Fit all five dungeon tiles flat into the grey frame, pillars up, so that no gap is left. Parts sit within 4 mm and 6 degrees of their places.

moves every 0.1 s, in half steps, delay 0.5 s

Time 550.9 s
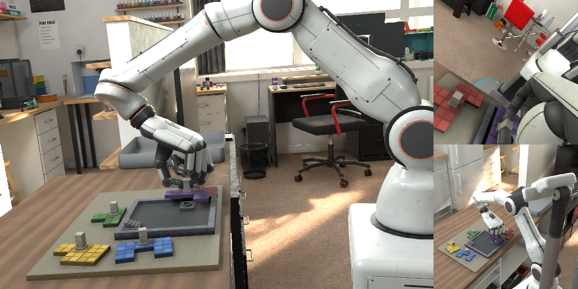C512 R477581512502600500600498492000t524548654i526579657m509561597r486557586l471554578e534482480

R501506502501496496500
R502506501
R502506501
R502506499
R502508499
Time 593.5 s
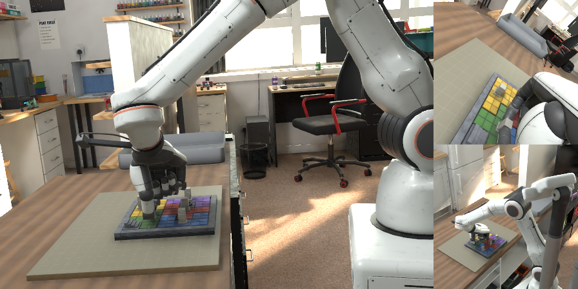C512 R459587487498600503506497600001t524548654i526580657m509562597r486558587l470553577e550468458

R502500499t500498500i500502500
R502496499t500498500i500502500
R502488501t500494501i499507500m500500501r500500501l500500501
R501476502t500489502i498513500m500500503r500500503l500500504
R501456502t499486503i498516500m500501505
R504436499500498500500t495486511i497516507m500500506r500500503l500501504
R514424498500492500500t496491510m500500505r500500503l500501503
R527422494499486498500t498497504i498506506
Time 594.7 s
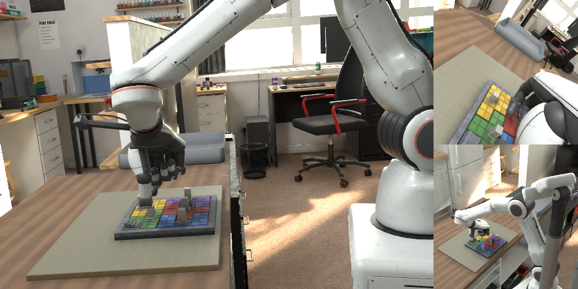C512 R460574486498600503503497600034t520527665i522604663m509562604r486558592l470555583e557464458

R574452483499458498500
R568468483499460496500
R549486488497470497500
R533496493498480499500
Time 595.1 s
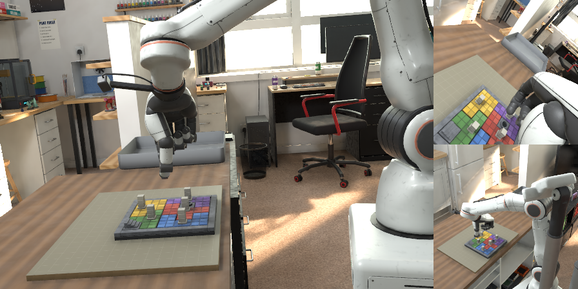C512 R470558484498600502482498598035t522527664i521606665m509562605r486557593l469556585e574459459

R516500498
hold
R500500500499500498500
hold
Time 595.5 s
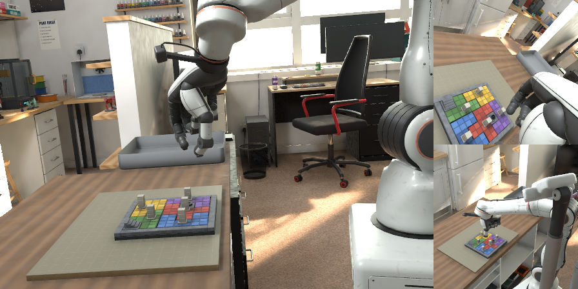C512 R485549480499600501452499588035t521527664i521606665m509562605r486557594l470556585e603457462

R501500502
hold
hold
hold
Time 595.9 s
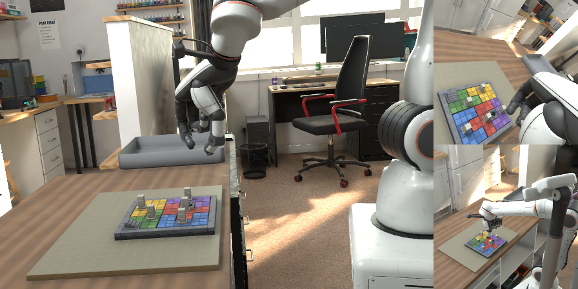C512 R488549479499600500447499585035t521527664i521606665m509562605r486557594l470556585e610458462

hold
hold
hold
hold
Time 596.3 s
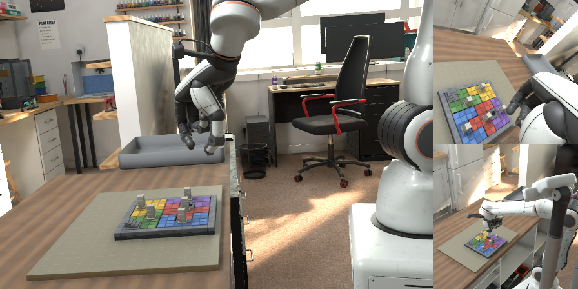C512 R488549479500600500447500585035t521527664i521606665m509562605r486557594l470556585e610458462

hold
hold
hold
hold
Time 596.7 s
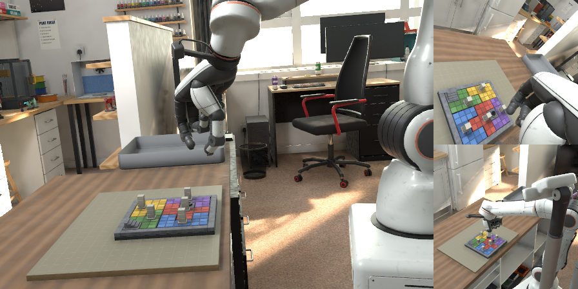C512 R488549479500600500447500585035t521527664i521606665m509562605r486557594l470556585e610458462

done
